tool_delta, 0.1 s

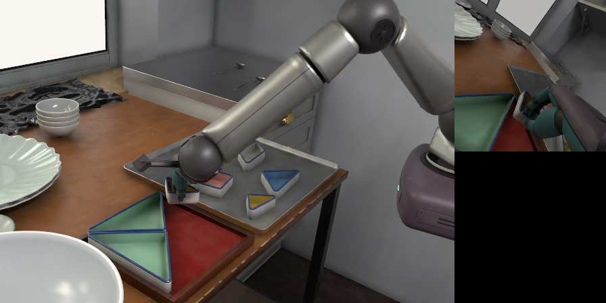R -56 532 903, -5 96 27, -17 -27 95, 0, tips 15 39 124, 24 53 126, 6 54 125, -10 43 56, -22 41 51. Base. Camera 1435, 4 42 90, 100 -8 0

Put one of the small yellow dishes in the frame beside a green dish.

R500502500t502513495i498492497m500494497r500500500l500500500 B500500500
